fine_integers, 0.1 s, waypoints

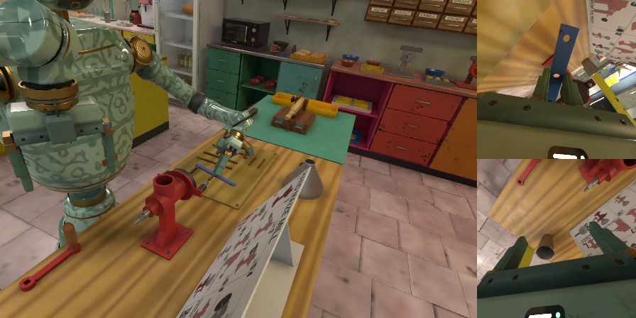R 410 -287 340, 0 0 -100, 50 87 0, 110. L 459 152 109, 1 -80 -60, 60 -47 64, 23. Base. Camera 799 -523 622, -32 80 -51, 90 43 10
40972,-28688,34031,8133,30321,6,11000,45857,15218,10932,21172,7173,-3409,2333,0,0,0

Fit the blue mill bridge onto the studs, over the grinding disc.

40990,-28656,34044,8130,30316,2,11000,45236,14072,11768,20323,5680,-3115,0,50,-29,2
